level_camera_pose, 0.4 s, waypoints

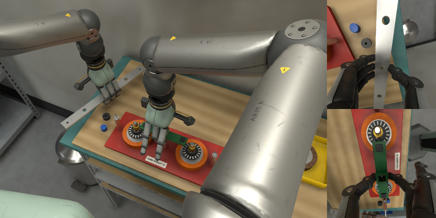R -28 715 427, -1 100 1, -42 0 -91, 20, tips 0 -18 144, 23 82 144, 0 19 146, -23 85 142. L -232 766 616, 0 100 -1, -71 0 70, 26, tips 0 23 145, 23 -21 147, 0 -20 146, -23 -20 146. Base. Camera 838, -3 82 58, 100 4 0
R493679357499600501458500409020t500500500i500500500m500500500r500500500 L442692404500600499429500570026t500500500i500500500m500500500r500500500 B500500500

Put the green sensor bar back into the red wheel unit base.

R493680357500600500458500409005t500519491m500470486r500505497 L442691404500600499429500570011t500472487i500516495m500517494r500518493
